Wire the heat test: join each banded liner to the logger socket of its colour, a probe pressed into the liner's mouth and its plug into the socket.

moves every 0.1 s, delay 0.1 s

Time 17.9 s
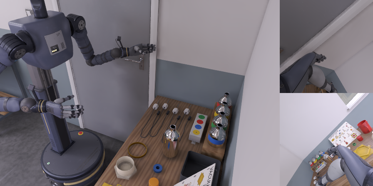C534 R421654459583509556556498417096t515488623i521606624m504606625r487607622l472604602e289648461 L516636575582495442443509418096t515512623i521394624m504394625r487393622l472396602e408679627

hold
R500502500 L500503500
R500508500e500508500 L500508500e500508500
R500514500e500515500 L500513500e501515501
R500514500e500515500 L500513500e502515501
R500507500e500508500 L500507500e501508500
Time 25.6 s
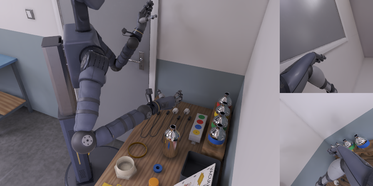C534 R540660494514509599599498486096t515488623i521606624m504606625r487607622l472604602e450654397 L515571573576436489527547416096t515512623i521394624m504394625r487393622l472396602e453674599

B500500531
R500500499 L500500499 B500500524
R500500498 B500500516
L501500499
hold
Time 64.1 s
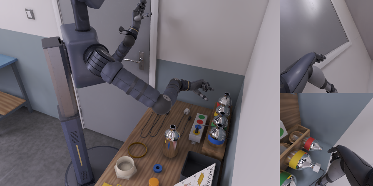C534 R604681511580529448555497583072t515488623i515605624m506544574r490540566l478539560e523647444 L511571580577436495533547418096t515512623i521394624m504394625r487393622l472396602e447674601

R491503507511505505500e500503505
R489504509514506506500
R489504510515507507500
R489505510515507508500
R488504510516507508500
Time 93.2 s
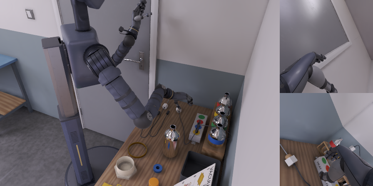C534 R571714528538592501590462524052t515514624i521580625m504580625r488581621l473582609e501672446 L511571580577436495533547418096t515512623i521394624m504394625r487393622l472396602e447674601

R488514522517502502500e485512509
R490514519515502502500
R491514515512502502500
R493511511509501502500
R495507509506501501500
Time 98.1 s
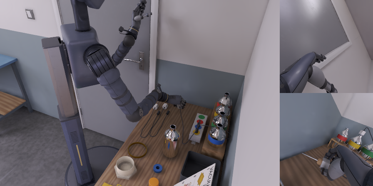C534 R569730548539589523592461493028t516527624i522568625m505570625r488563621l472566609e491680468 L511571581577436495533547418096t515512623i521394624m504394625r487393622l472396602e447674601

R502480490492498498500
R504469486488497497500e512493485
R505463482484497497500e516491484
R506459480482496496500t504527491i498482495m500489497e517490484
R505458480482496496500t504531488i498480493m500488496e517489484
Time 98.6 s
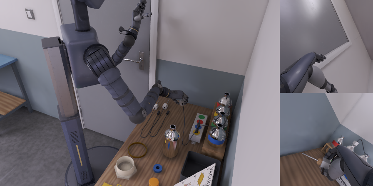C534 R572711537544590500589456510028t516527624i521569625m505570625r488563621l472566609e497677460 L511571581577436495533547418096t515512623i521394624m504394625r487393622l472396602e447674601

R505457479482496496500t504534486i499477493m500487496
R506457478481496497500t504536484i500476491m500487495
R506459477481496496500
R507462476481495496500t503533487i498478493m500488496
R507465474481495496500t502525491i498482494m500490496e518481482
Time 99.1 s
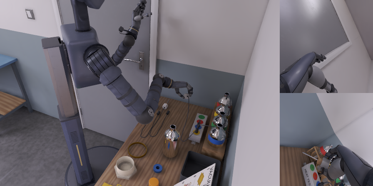C534 R575689524551582474584458533027t517527624i521569625m504570625r488563621l472566609e506670452 L511571581577436495533547418096t515512623i521394624m504394625r487393622l472396602e447674601

R508467472481496496500t502524492i499482495m500490497
R509471468481496496500
R510475465482496496500t501525492
R511478462482496496500
R512481460481496497500
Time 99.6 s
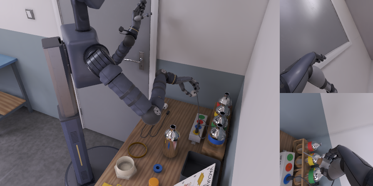C534 R581674504559565452578467553028t517526624i521568626m504569625r488563621l472566609e512659438 L511571581577436495533547418096t515512623i521394624m504394625r487393622l472396602e447674601

R513482459481496496500e504474467
R512483458482496496500
R512484457482496496500
R513483456482496496500
R514483455482496496500
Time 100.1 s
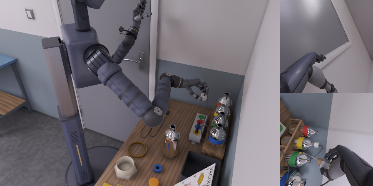C534 R587665483566544440573481566028t517526624i521568626m504569625r488563621l472566609e511645420 L511571580577436495533547418096t515512623i521394624m504394625r487393622l472396602e447674601

R515484454482496496500
R516488455484496497500
R518493458487497497500t500525491
R519499464492499498500
R519504471e495486490
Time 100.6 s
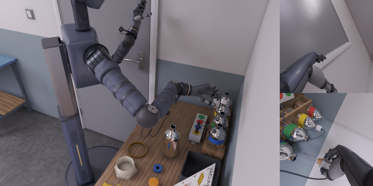C534 R596659459572524435568496573028t516526624i521568626m504569625r488563621l472566609e505632406 L510571580577436495533547418096t515512623i521394624m504394625r487393622l472396602e447674601

R517507480
R513507488
R506505495
hold
hold
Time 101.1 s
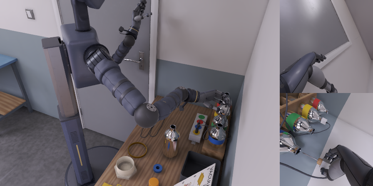C534 R601662453572523434568496573028t516526624i521568626m504569626r488563621l472566609e505630404 L511571580577436495533547418096t515512623i521394624m504394625r487393622l472396602e447674601

hold
R500500500
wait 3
R499502501498499501500
R499505502497499502500
R500509501
R500514501
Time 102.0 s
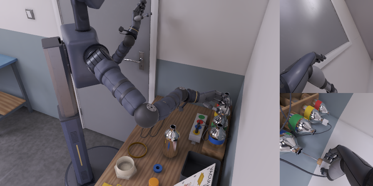C534 R601664454572523434567499574028t516526624i521568626m504569626r488563621l472566609e505630405 L511571580577436495533547418096t515512623i521394624m504394625r487393622l472396602e447674601

R500520500
R500523500
R500525500
R499525501
R499522500
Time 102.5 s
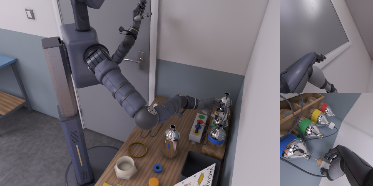C534 R601678454572523434567499574028t516526624i521568626m504569626r488563621l472566609e505636407 L511571580577436495533547418096t515512623i521394624m504394625r487393622l472396602e447674601

R500518500
R500513500
R500510500
R500505500
R500501500
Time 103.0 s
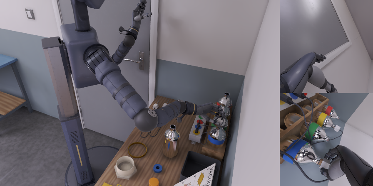C534 R601683454572523434567499574028t516526624i521568626m504569626r488563621l472566609e504640409 L511571580577436495533547418096t515512623i521394624m504394625r487393622l472396602e447674601

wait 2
R500503500t501530488i499480493m501488495
R500506500t501532488i499479493
R499508500t502534487i499476492m501485495r500497500l500497500
R499508500
R499510499t504536485i499475492
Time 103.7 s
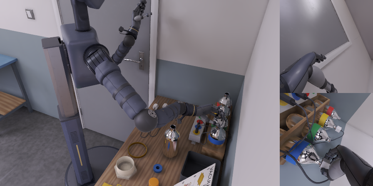C534 R601685454572523435567499574027t514526624i521568626m504569625r488562621l472564609e504641410 L510571581577436495533547418096t515512623i521394624m504394625r487393622l472396602e447674601

R499513498t505541482i499473490m500483494
R499516497t507545478i499471488m501482493
R498519496t509546476i500469487m501480492e501502502
R498520496t512546476
R498521495t513547475i505470488m501482493
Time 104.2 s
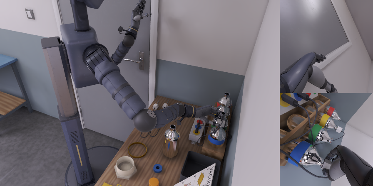C534 R601687454573521435567497574027t508528623i518568626m503570626r488560621l472563609e505642411 L509571581577436495533547418096t515512623i521394624m504394625r487393622l472396602e447674601

hold
R499520495
hold
R499519496
hold
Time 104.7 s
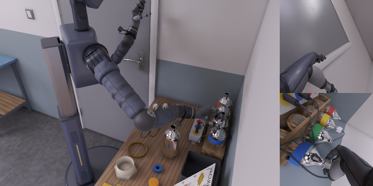C534 R601687453573520435567497574027t507528623i515569625m502570626r487560621l472563609e504642411 L509571581576436495533546418096t515512623i521394624m504394625r487393622l472396602e447674601

hold
R499514497t510536485i505474491m502486495r501500500
R499509498t503513497i502492499m501495499r501500500
R500505498t500499500i499501500m500501500r500501500l500501500
R500502498t499498500i498502500m500502500r499502500l500503500
R499500500t500497500i498502500m500502500r500504500l500504500
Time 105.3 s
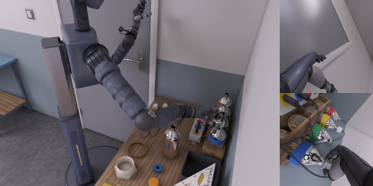C534 R601687453572523435567498574031t507526623i515572626m502573626r486561621l472564609e504641410 L510571581577436495533547418096t515512623i521394624m504394625r487393622l472396602e447674601

R498498501t500496499i499503499m500503499r500505500l500505500
R494496505t504487500i501511499m501509499r500515500l500514500
R489494510t506486501i504510499m501510499r500523500l499518500
R482492515t506490502i504506500m501506500r501515500l500514500
R478490519t504496501i504501500m501501500
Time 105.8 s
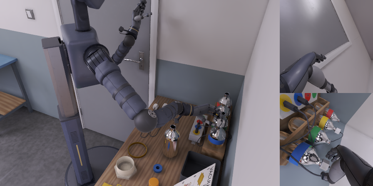C534 R595684458572523435567499574057t513511624i518582625m503583625r487583621l472584610e504641409 L511571580577436495533547418096t515512623i521394624m504394625r487393622l472396602e447674601

R478490520i503500500
R479491520
R482493517t501500500
R485494512
R492496506
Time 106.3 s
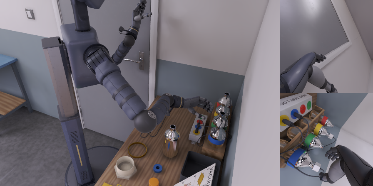C534 R586680467572523435567499574056t515511624i521582625m504582625r487583621l472585610e504643411 L511571581577436495533547418096t515512623i521394624m504394625r487393622l472396602e447674601

R497499502
R500500501
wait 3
Ri500501501m500499500
Rt500495501i499507501m500488496r500493499l501499500
Rt500486501i497515501m501470480r501474489l503482498
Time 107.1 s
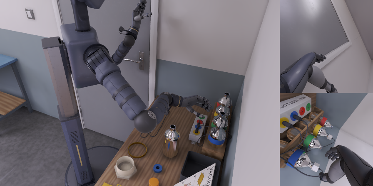C534 R585680467572523435567499574057t515511624i521584626m504582625r487583621l472585610e504643411 L511571580577436495533547418096t515512623i521394624m504394625r487393622l472396602e447674601

Rt500480499i495519498m502465461r502462469l506461484
Rt501483498i496515497m502477457r502467455l506459463
Rm501491472r502484459l503475456
Rt500496499m501499489l501493469
Rm500500496l500500489
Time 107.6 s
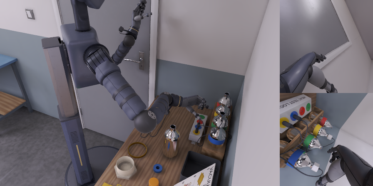C534 R585680467572523435567499574071t515488623i516605624m506544577r490540571l478538568e504643411 L511571580577436495533547418096t515512623i521394624m504394625r487393622l472396602e447674601

Rm500500498r500501497l501500498
Rl501500498
hold
hold
Rl500501499
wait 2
R495502505504502501500t500507501i500486502
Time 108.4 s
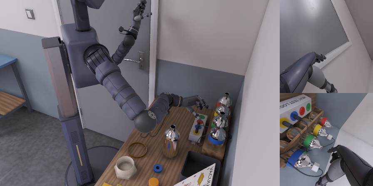C534 R585680467572523435567499574072t515488623i515606624m506544575r490541566l479539560e504643411 L511571580577436495533547418096t515512623i521394624m504394625r487393622l472396602e447674601

R488504511508504502500t500511501i500482498
R482505518511506502500t500513501i500485496e502513512
R479506521514508503500t500511497i500487485e502516515
R476507524516508503500t500511491i501489485e500520517
R475508524516508503500t501513483i501490489e498522518
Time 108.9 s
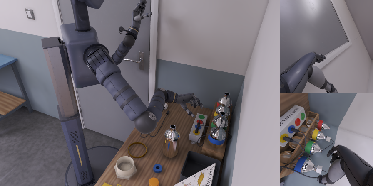C534 R574684478562543435577485563037t516509619i516577609m506544575r490541566l479539560e504651417 L511571581577436495533547418096t515512623i521394624m504394625r487393622l472396602e447674601

R475508524517509503500i501490496e497522519
R476508524517509504500t501511491i501494500
R475508524517508504500t501510497i501495500
R475508524517508503500t500506498i501494497m500500499r500500499l500500499
R475508524516509503500t500500499i500499500r500499500
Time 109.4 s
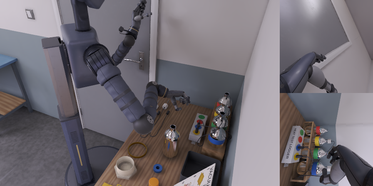C534 R561689490550565442585474545018t517523607i517568607m506544574r490541566l479539560e501662428 L511571581577436495533547418096t515512623i521394624m504394625r487393622l472396602e447674601

R475508523516509504500t500501500
R475508523517508504500m500500501r500500501
R475509523517508503500t500506499i501494498m500500499r500501499e489518520
R475509523517509503500t500502500i499500500m500500501r500501500e488517520
R476509523517509504500i499502500
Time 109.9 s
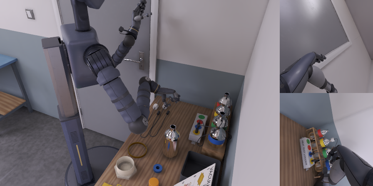C534 R547695504537583459593469521014t517526606i518566607m506544574r490541565l479539559e495673439 L511571580577436495533547418096t515512623i521394624m504394625r487393622l472396602e447674601

R478510523516508504500m500500501r500500501
R481512522516508503500t500499500i500501500
R484514521517508503500
R487517520517508504500
R491519520517508504500
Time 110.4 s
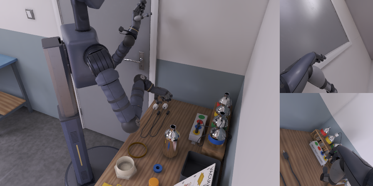C534 R538702517527595483596472497016t517525606i517569608m506544575r490540566l479539559e485681448 L510571581577436495533547418096t515512623i521394624m504394625r487393622l472396602e447674601

R495520520517509503500e485508511
R499522520517509503500e487506510
R501525519517508503500e487506509
R504527518517508503500e487505508
R507528517517508504500e489505509
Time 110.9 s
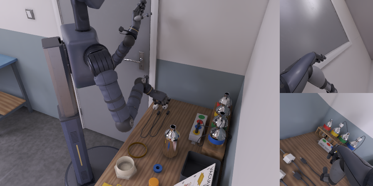C534 R537715528521597510595482473017t517525606i517569608m506544575r490540566l479539559e478685454 L511571581577436495533547418096t515512623i521394624m504394625r487393622l472396602e447674601

R509528517517508504500e491504509
R509527516516508503500e492503509
R508524514514507502500
R506520512511505502500
R504515509508504501500
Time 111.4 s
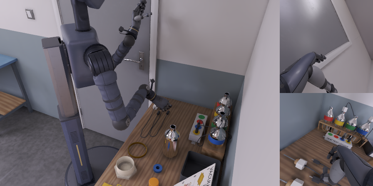C534 R541729537518593533591497458017t517525606i517569608m506544575r490540566l479539559e474686459 L511571581577436495533547418096t515512623i521394624m504394625r487393622l472396602e447674601

R503510506506503501500
R502505503
hold
R500500500501500500500
hold
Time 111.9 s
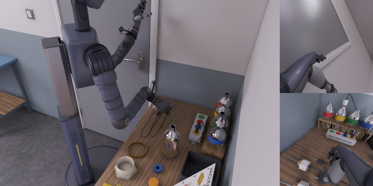C534 R542732539518591538590500455017t517525606i517569608m506544575r490540566l479539559e473686461 L511571581577436495533547418096t515512623i521394624m504394625r487393622l472396602e447674601

hold
R500499500
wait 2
R507505503
R513511505
R515516506
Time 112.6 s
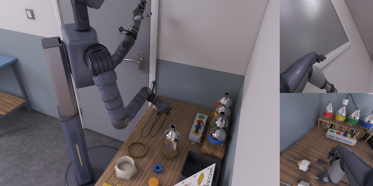C534 R544733540519591538590500455017t517525606i517569608m506544575r490540566l479539559e474686462 L510571580577436495533547418096t515512623i521394624m504394625r487393622l472396602e447674601

R514519506
R511520504
R506519502e506499506
R502515501
R500511500
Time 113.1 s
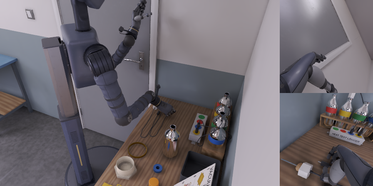C534 R550743542518591538590501455017t517525606i517569608m506544575r490540566l479539559e478686467 L511571581577436495533547418096t515512623i521394624m504394625r487393622l472396602e447674601

R499506500
hold
hold
hold
R501501499t501505500i501495500
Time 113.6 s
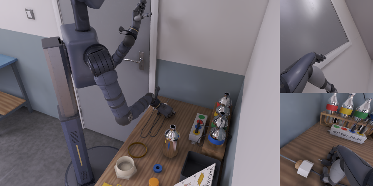C534 R550745542518591538590501455017t517525606i517569608m506544575r490540566l479539559e477686467 L510571581577436495533547418096t515512623i521394624m504394625r487393622l472396602e447674601

R501503500
R500502500i500495500
Ri500495500
Rt500502500i500495500
Rt500502500i501495500
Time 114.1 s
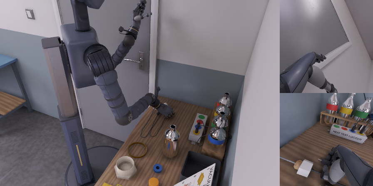C534 R550746542518591538590501455008t518530607i518561608m506543574r490540566l479539559e477686467 L510571581577436495533547418096t515512623i521394624m504394625r487393622l472396602e447674601

Rt500503500i500500499
Rt500502499i501497499m500500499r500500499
R500497500t500506497i501493497m500500497r500500497l500500498
R500494500t500508496i501490496l501500497
R500490500t500509496i501491496m500500497r500500497
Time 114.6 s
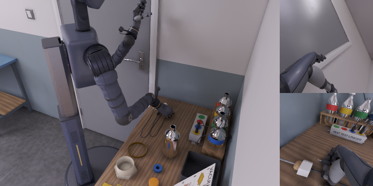C534 R550745542518591538590501455005t518531606i518559607m506543572r490540564l479539557e477686467 L511571581577436495533547418096t515512623i521394624m504394625r487393622l472396602e447674601

R500487500m500500497r500500497l501501497
R500486499m500500497r500500497
R500486500m500500497r500500497l500500498
R500488500m500500497r500500497l500500498
R500491500
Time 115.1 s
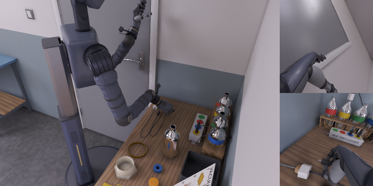C534 R550737542518591538590501455004t517532607i518559607m506544567r490540559l479540553e477686466 L511571581577436495533547418096t515512623i521394624m504394625r487393622l472396602e447674601

R500495500m500500497r500501497l500501498
hold
hold
R502495499496498499500m500501498r499501499l500501499
R505490497492496499500
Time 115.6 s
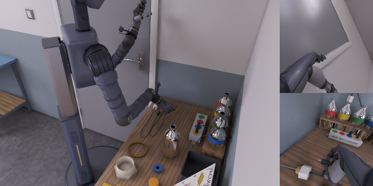C534 R550736542518591536590499456004t517532607i518559607m506544564r490541557l478541552e478686465 L511571581577436495533547418096t515512623i521394624m504394625r487393622l472396602e447674601

R507485495488494498500e516495499
R509483494485492498500r500502499
R511481492483492498500
R511480492483492498500
R510480493483491498500
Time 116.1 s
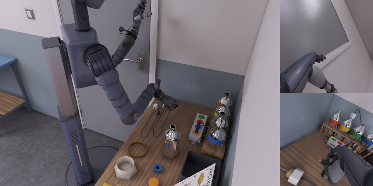C534 R555727537518598513595486471005t517532607i518559607m506545563r490543556l478542551e486683465 L511571580577436495533547418096t515512623i521394624m504394625r487393622l472396602e447674601

R510482492482491498500
R511484492482492498500
R512485492483492498500
R513487492483491498500
R513489491483491498500
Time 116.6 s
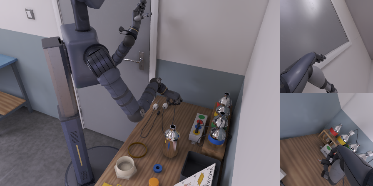C534 R561718532522596484597477493005t517532607i518559607m506545563r490543556l478542551e495678466 L511571581577436495533547418096t515512623i521394624m504394625r487393622l472396602e447674601

R514490490483492498500e518490499
R514491491482492497500
R515493491482491497500
R515495490483491498500
R516497489483491498500
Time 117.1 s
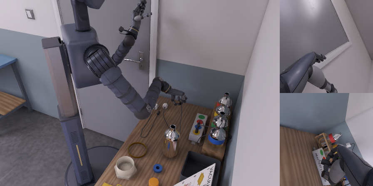C534 R570713525530585457595475517005t517532607i518559607m506545563r490543556l478542551e503674465 L511571581577436495533547418096t515512623i521394624m504394625r487393622l472396602e447674601

R516498489483491498500
R517499489483492498500
R518500489483492497500
R520503487483491497500
R522505485483491498500
